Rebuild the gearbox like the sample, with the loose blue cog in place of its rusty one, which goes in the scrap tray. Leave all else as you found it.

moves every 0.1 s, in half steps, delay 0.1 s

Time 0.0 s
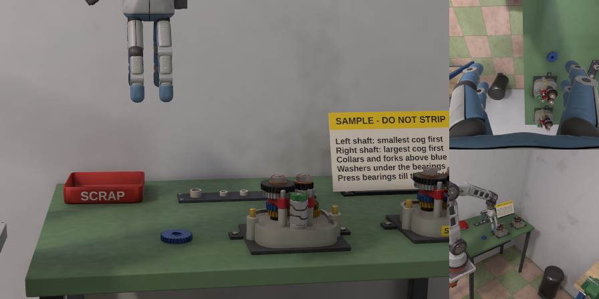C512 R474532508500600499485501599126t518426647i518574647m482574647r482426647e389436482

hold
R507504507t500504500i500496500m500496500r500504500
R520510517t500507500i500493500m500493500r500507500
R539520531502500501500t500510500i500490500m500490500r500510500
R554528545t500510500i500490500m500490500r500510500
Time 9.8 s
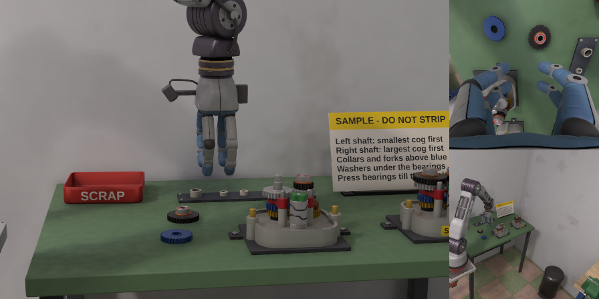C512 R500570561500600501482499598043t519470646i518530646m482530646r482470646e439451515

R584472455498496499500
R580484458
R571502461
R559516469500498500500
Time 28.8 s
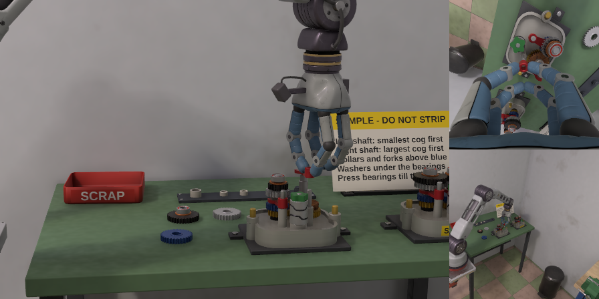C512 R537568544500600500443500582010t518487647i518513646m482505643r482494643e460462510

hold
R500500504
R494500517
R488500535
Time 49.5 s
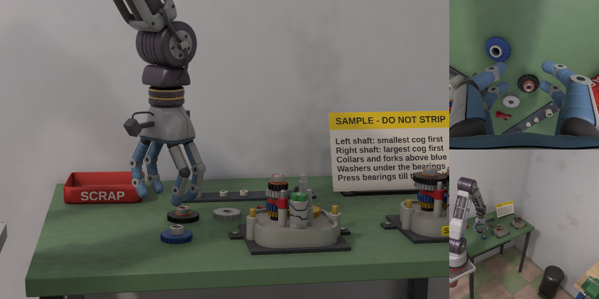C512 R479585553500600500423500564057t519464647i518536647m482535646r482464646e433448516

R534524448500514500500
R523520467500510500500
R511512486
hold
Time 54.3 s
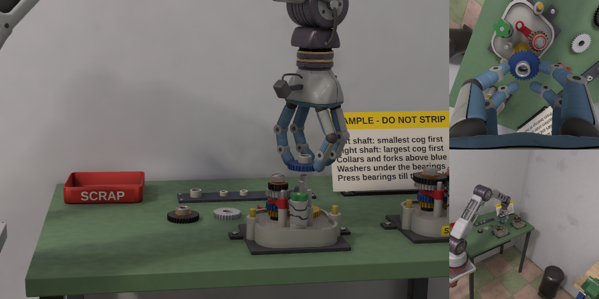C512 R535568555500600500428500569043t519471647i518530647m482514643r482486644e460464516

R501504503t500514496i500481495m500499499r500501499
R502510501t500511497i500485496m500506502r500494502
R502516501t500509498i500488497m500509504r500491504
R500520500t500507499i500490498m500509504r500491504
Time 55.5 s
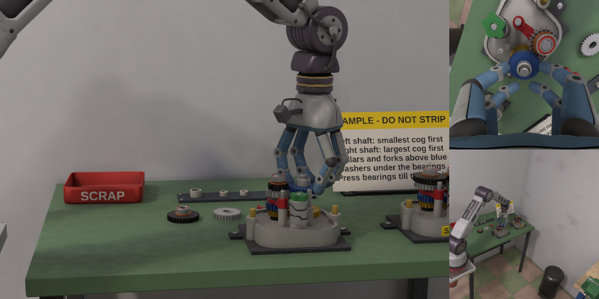C512 R536579555500600500427500569043t519471647i518530647m482511642r482489642e464468518

R500530500t500513497i500482496m500503502r500497502
R500524500t500510498i500486497m500508503r500492503
R500514500t500508498i500489497m500510503r500490503
Rt500507499i500490498m500509503r500491503
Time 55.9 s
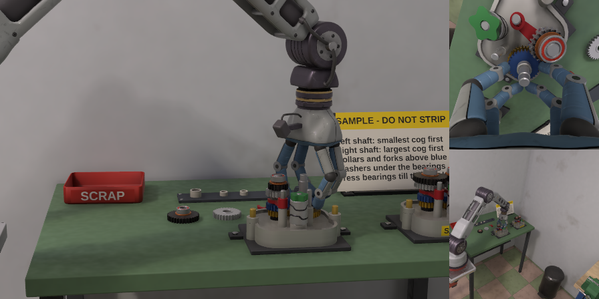C512 R536585555500600500427500569044t519471647i518530647m482512643r482488643e465470518

Ri500492498m500507502r500493502
Rt500508498i500489498m500502501r500498501
Rt500508498i500490498m500498499r500502499
Rt500502499i500496499m500498499r500502499
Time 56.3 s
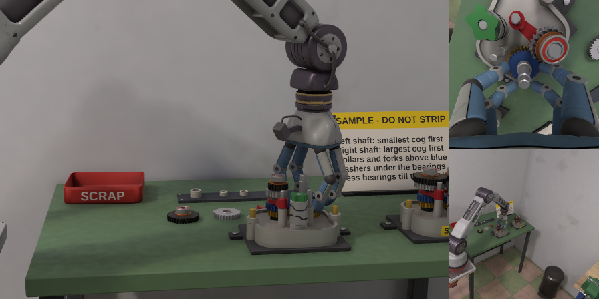C512 R536585555500600500427500569046t519469647i518532647m482517645r482482645e465470518

Rt500499500i500501500m500499500r500501500
R500500500m500501500r500499500
Rt500499500i500501500m500502500r500498500
Rt500499500i500501500m500502500r500498500
R500496500t500497500i500503500m500504500r500496500
R500480500t500494500i500506500m500510501r500490501
R500458500m500514502r500486502
R500440500t500498500i500503500m500512502
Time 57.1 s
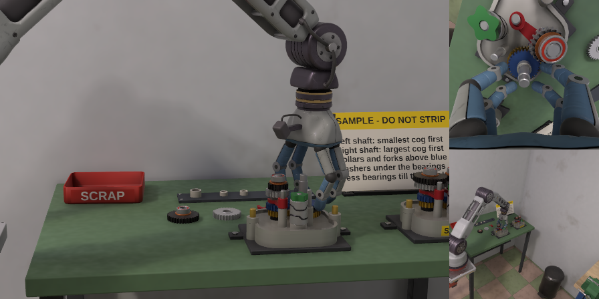C512 R536581555500600500428500569057t519464647i518537647m482526646r482473646e464469518

R500430500i500500499m500508501r500492501
R500438500t500502499i500498499m500504500
R502450501i500498500
R500474500
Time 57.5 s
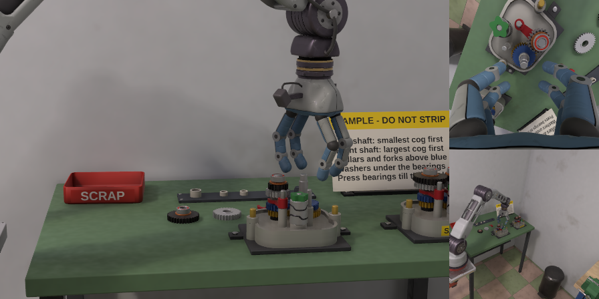C512 R536568555500600500428500569055t519465646i518536646m482534647r482466647e460464516

hold
hold
hold
R493500519500502500500t500501500i500498500m500498500r500502500
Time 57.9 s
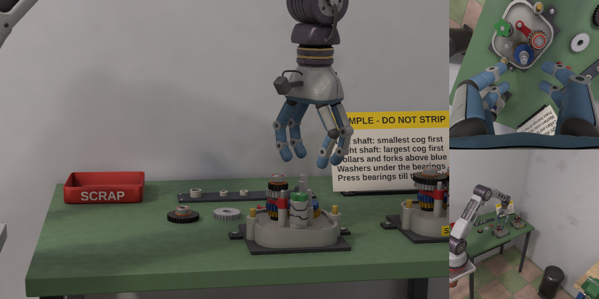C512 R535567555500600500428500569054t519465646i518535647m482535647r482466647e459464515

R483502539500506500500t500505500i500495500m500495500r500505500
R473510563500510500500t500508500i500491500m500491500r500509500
R467520576500514500500t500511500i500489500m500489500r500511500
R466546578500516500500t500505501i500495500m500496500r500504500
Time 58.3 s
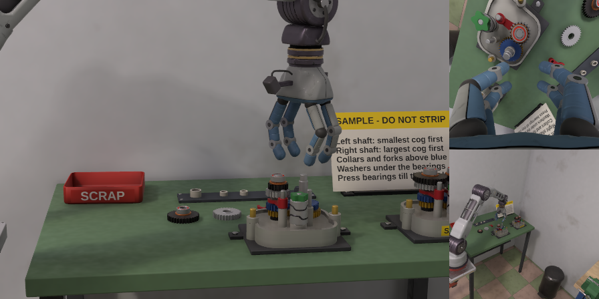C512 R529570569500600500434500575036t519474646i518526647m482526647r482475647e458465521

R471572567500516500500t500512496i500481494m500481494r500519494
R476588554500516500500t499500500i500498500m500499500r500501500
R481582547501516498500t500503501i500497501m500498501r500502501
R485564535501512498500t500511497i500485495m500486495r500515495
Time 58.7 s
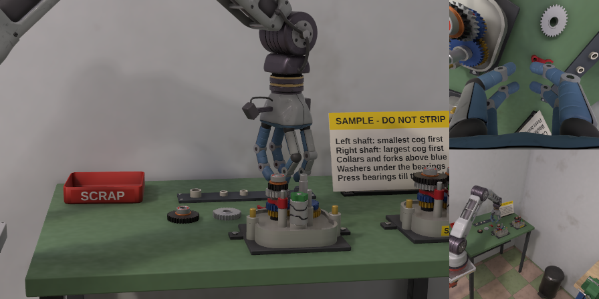C512 R525585579500600499442501581026t518478646i518520646m482520646r482480646e460473531

R489540526502508501500t500530486i500460477m500460478r500540477
R494518513t500499501i500503501m500502501r500497501
Ri500516506r500485506
R500502500t500488505m500515506r500484506
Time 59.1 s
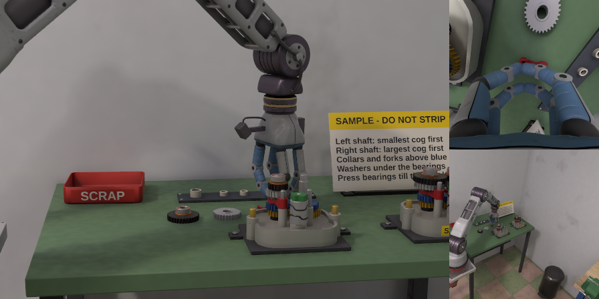C512 R523591583500600500445500583010t519485645i518511644m482512644r482488644e461476534

hold
R500500500r500497501
Rm500501500r500499500
hold
R500498500
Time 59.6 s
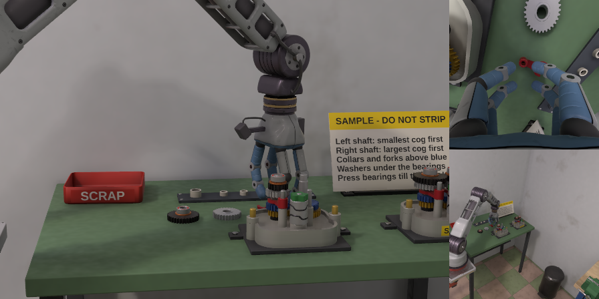C512 R523591583500600500445500583025t519480647i518520646m482520647r482479647e461476534

hold
hold
hold
R500512500
R501524498500502500500
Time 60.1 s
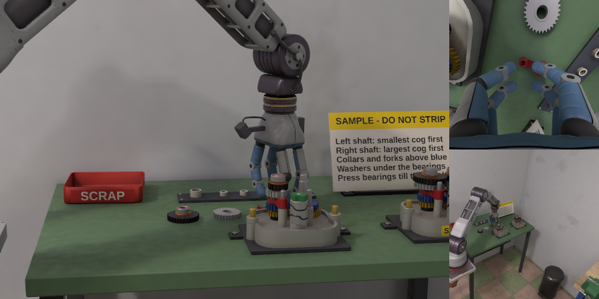C512 R523591583500600500445500583025t519480647i518520646m482520647r482479647e461476534

R501528498
R500520500
R500512500
R500504500
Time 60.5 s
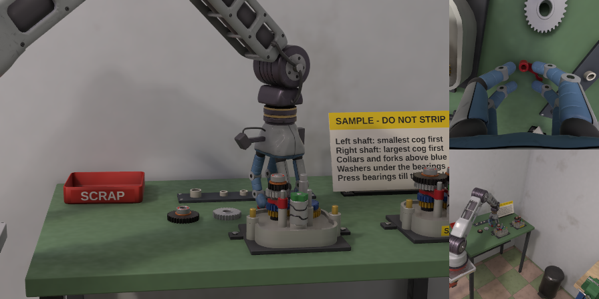C512 R523596582500600500445500584025t519480647i518520646m482520647r482479647e463478535

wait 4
R500502500
R500504500
Ri500500501
hold
hold
Rt500504500i500498501m500497500r500503500
Rt500506500i500495500m500495500r500505500
hold
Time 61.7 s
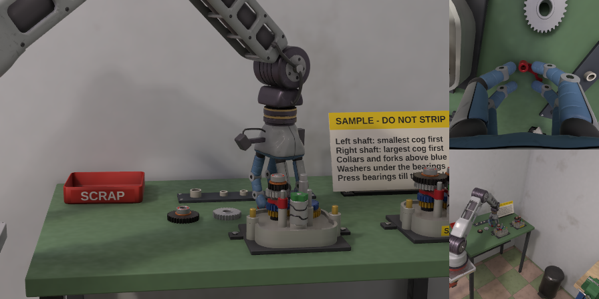C512 R523596583499600500445499584019t519483647i518518647m482517647r482482647e463478535

Rt500506500i500495500m500495500r500505500
Rt500500499i500495500m500495500r500505500
Rm500495500r500505500
Rt500499499i500495500m500496500r500505500
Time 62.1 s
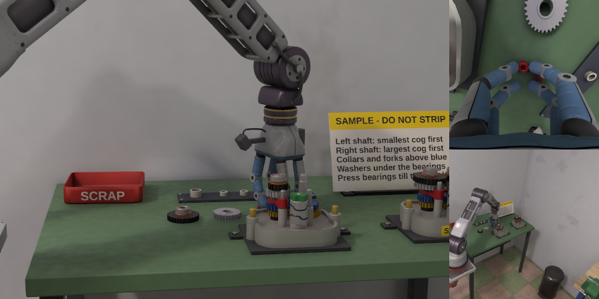C512 R523596582499600500445499584015t519483647i518514646m482512647r482488647e463478535

Rt500503499i500498499m500497499r500503499
Rt500509497i500492497m500491496r500509496
Rt500515494i500485493m500485492r500515492
R500492500t500515494i500482492m500484492r500516492
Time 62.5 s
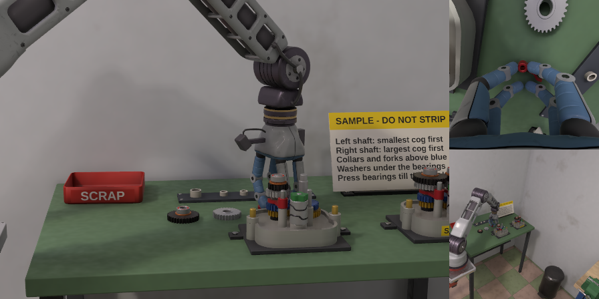C512 R523596582499600500445499584011t519485646i518512646m482506644r482494644e463478535

R500476500
R502452497r500512494
R504432490
R508418476
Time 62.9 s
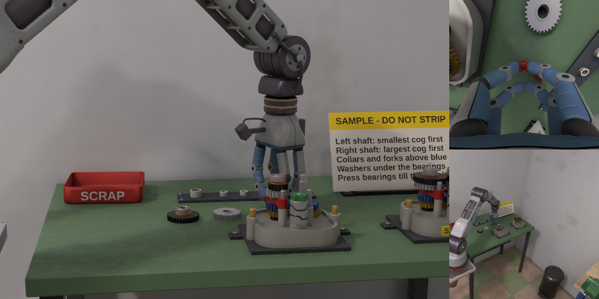C512 R524587581500600500445500584010t519486646i518512646m482506644r482494644e460474532

R514416462
R520422444
R525434429500498500500
R528456416
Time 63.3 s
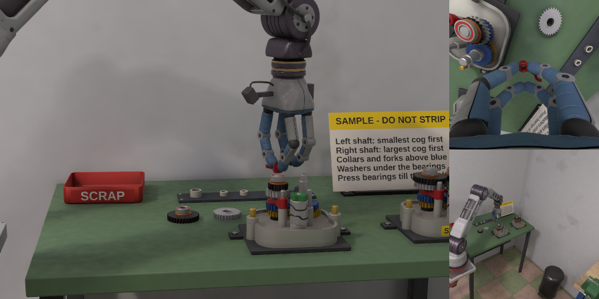C512 R529569568500600501445500583010t519486646i518512646m482506644r482494644e457465523

R533480408498498499500
R533496408
R530500413500498500500
R523502429
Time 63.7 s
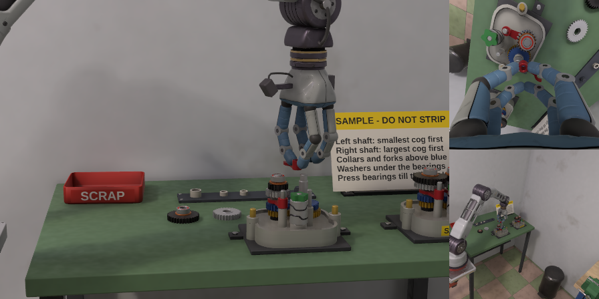C512 R535568551500600500444500583010t519486646i518512646m482506644r482494644e459462514

R517502449
R512500470
hold
R501500498
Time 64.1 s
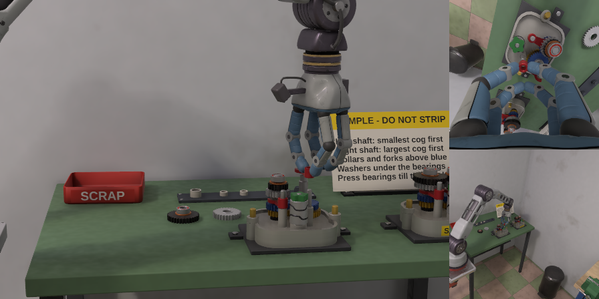C512 R537568544500600500444500583010t519486646i518512646m482506644r482494644e460462510

hold
hold
R499504502500494500500
R499510502500492500500
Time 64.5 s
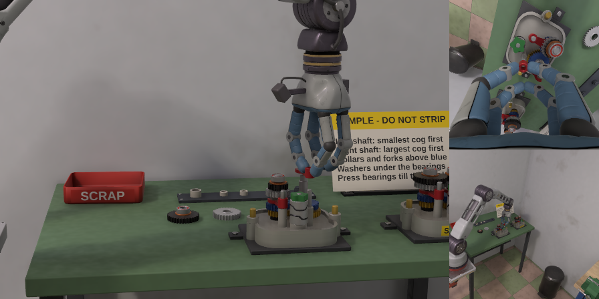C512 R537569544500600500441500581010t519486646i518512646m482506644r482494644e460462510

R499518502500494500500
R499524502
R500528500
R500528500
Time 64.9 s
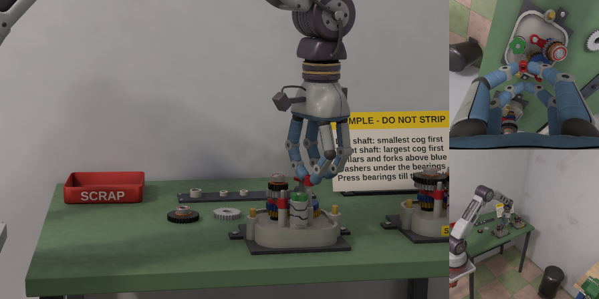C512 R537573544500600500440500580010t519486646i518512646m482506644r482494644e461464511

R498528499
R498528499
R500526500
R500522500
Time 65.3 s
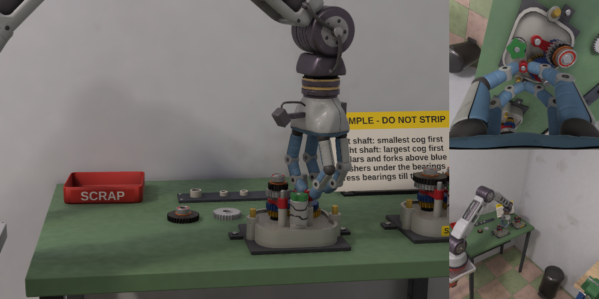C512 R537579544500600500440500580010t519486646i518512646m482506644r482494644e463466512

R500512500
hold
hold
Rt500507497i500491496m500494497r500506497
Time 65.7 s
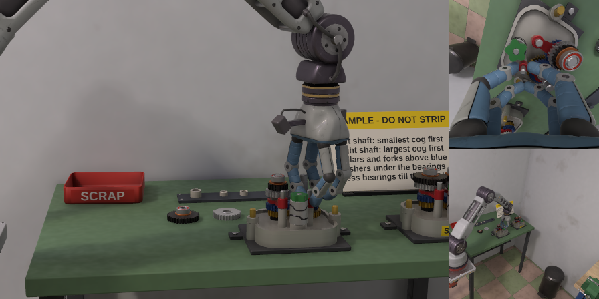C512 R537581544500600500440500580011t519486646i518513646m482506644r482494644e464466512

Rt500499500i500499500m500499500r500501500
Ri500501500m500501500r500499500
hold
R500500500t500499500i500501500m500501500r500499500
R500496500i500501500
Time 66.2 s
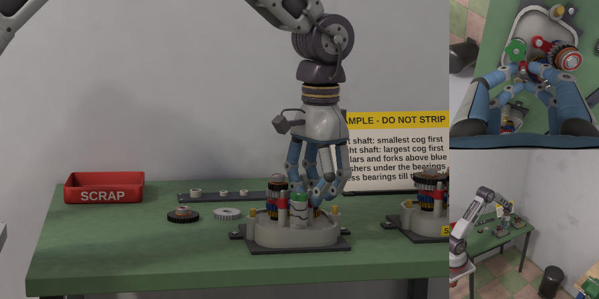C512 R537581544500600500440500580014t519484646i518514646m482507644r482493644e464466512

R500482500t500495500i500505500m500505500r500495500
R500464500t500492500i500509500m500513501r500487501
R500446500t500493500m500514502r500487502
R499438502t500497500i500505501m500511502r500489502
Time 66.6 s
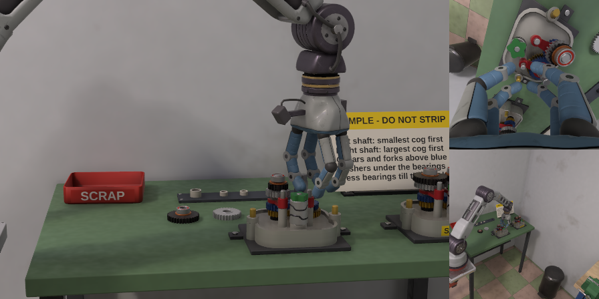C512 R537572544500600500440500580030t519476646i518522646m482519645r482481645e461464511

R490444505500504500500
R479460508499510502500m500503501r500497501
R472476511499522502500
R470490510500532500500r500499500
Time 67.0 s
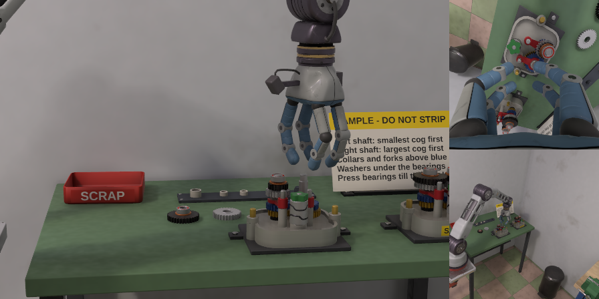C512 R533564546500600500450500586031t519476646i518523647m482523647r482477647e456459510

R469498512500536500500m500501500r500499500
R468502513500536500500
R468504513500538500500
R468508511500536500500
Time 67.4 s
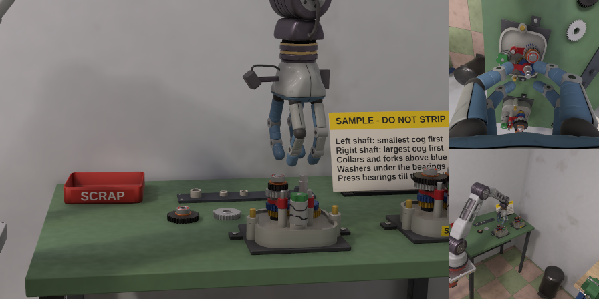C512 R526565548500600500475500597031t519476646i518523647m482523647r482477647e452456511

R472520511499526502500
R475528510500516500500
R485536505500508500500
R494538501
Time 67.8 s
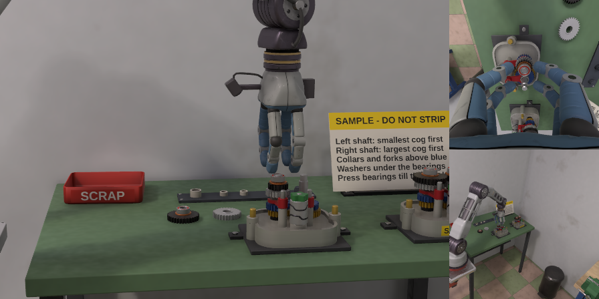C512 R522570550501600500485500599031t519476646i518523647m482523647r482477647e451456512

R500542500
R500538500
R500536500
R500532500
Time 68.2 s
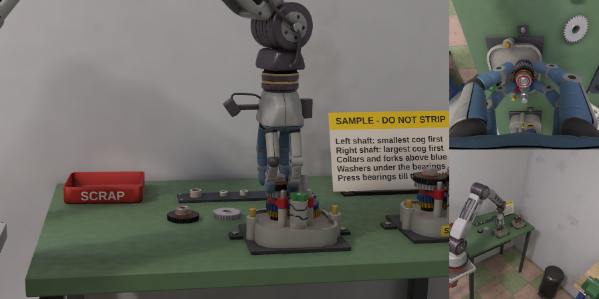C512 R522579550500600500485500599031t519476646i518523647m482523647r482477647e454459514

R500520500
hold
hold
hold
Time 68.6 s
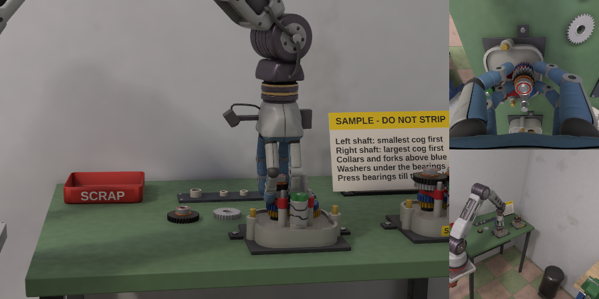C512 R522581550500600500485500599030t519477646i518523647m482523647r482477647e455460515

R500500500t500501500i500498500m500498500r500502500
Rt500504500i500495500m500495500r500505500
Rt500504500i500495500
Rt500504500i500495500m500495500r500505500
Rt500504500i500495500m500495500r500505500
Rt500504500i500495500m500495500r500505500
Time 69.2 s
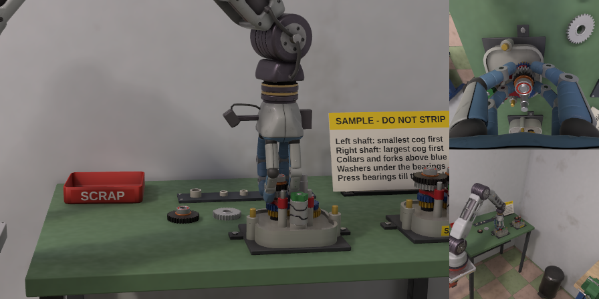C512 R522581550500600500485500599020t519482646i518517647m482518647r482482647e455460515

Rt500504500i500494500m500495500r500502500
Rt499500500i500498499m500499499
Rt500504498i500492497m500493497r500508497
Rt500508497i500486494m500487495r500515494
R500498500t500511495i500483492m500484493r500518492
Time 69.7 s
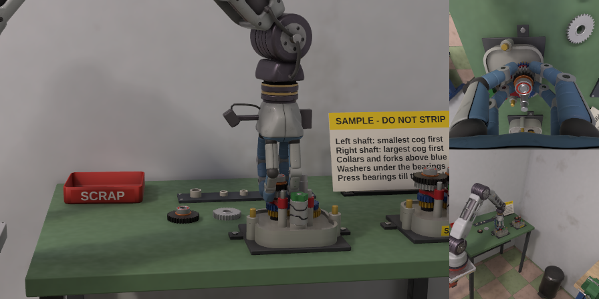C512 R522581550500600500485500599014t519484646i518515647m482514646r482485646e455460515

R500486500t500510496i500484493m500485494
R500474500
R500462500m500487495r500515494
R500454500
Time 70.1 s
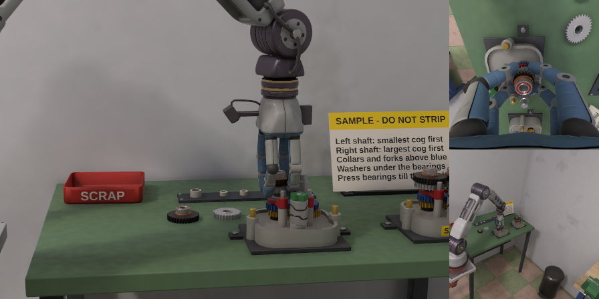C512 R522577550500600500485500599012t519485645i518514646m482513645r482486646e453458514

R500454500
R500460500
R500476500
hold
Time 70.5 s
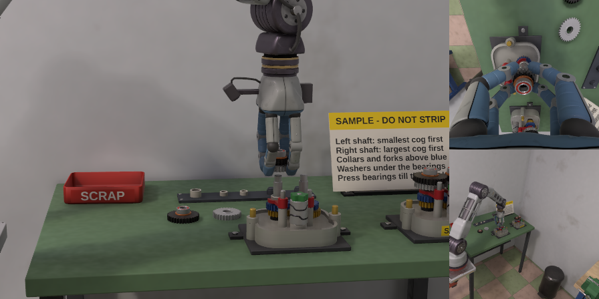C512 R522569550500600500485500599012t519485645i518514646m482513645r482486646e450456512

hold
hold
R520500503
R539500505
